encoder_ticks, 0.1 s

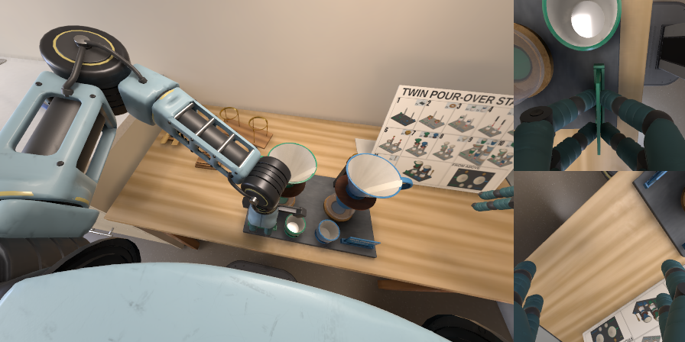R joints 94 107 -73 124 101 -107 -32, 301 -441 1021, 0 0 -100, 63 78 0, 112, tips 19 -66 131, 19 66 132, -19 66 132, -19 -66 131. L joints 103 19 -114 130 -93 67 -71, 269 26 852, 0 0 -100, -100 1 0, 0, tips 18 6 131, 19 -8 131, -19 -7 131, -19 7 131. Torso joints 654. Base. Head 12 57. Camera 120 12 1340, 53 11 -84, 20 -98 0
3113,3261,1215,3458,3194,828,1683,112,19,-66,131,19,66,132,-19,66,132,-19,-66,131,3221,2266,753,3533,987,2812,1235,0,18,6,131,19,-8,131,-19,-7,131,-19,7,131,654,0,0,2048,2180,2701

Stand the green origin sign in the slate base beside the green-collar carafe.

3113,3261,1214,3458,3194,828,1683,111,19,-66,131,19,65,132,-19,65,132,-19,-66,131,3213,2263,744,3528,975,2806,1238,0,18,-2,127,19,4,125,-19,6,124,-19,-7,124,654,0,0,2048,2180,2701
